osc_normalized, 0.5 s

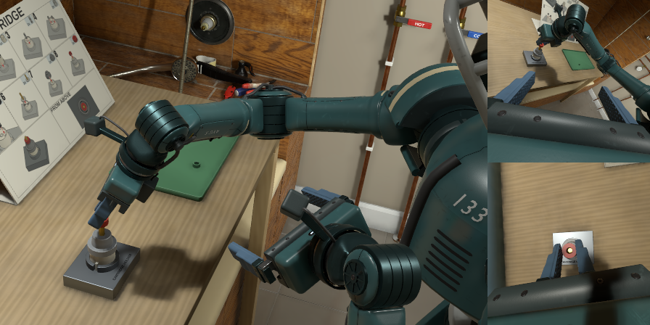R 576 -217 129, 45 -11 -88, -23 -97 0, 23. L 340 11 303, 36 -85 -39, -79 -50 35, 110. Base. Camera 495 687 870, -13 -81 -57, -99 9 9

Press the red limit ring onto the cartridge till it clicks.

[-0.002, 0.000, -0.039, 0.000, 0.000, 0.000, 0.79, 0.000, 0.000, 0.000, 0.000, 0.000, 0.000, -1.00, 0.000, 0.000, 0.000]
